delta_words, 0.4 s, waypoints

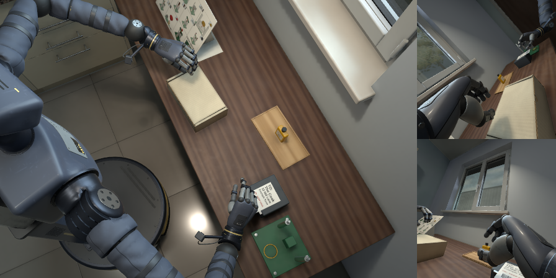R 103 1145 232, 6 39 92, 44 -84 33, 17, tips 15 24 124, 16 68 125, 6 43 74, -10 40 65, -21 39 59. L -72 1132 639, 56 80 -22, -69 59 42, 26, tips 15 -26 124, 21 -68 125, 4 -67 125, -13 -68 122, -27 -70 109. Camera 1976, 0 95 32, 100 0 0

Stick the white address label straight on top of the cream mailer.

R right 26 down 37 near 75 tipnear 7 cw 24 tipleft 4 open 3t499498500i499503500m500500501r500500500l500500500 L right 11 up 8 away 33 tipnear 1 cw 17 tipleft 5 close 1t500500500i500500499m500500500r500500500l500500500
